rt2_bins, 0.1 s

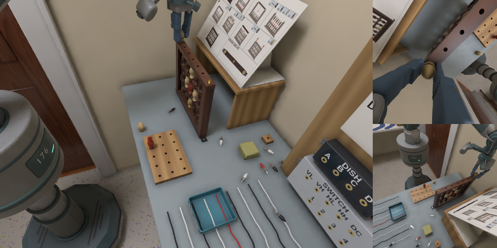R 618 401 293, 0 0 -100, -74 -67 0, 26. Camera 591 -421 690, 6 67 -74, 100 -6 4

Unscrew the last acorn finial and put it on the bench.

0 130 127 128 128 129 169 255
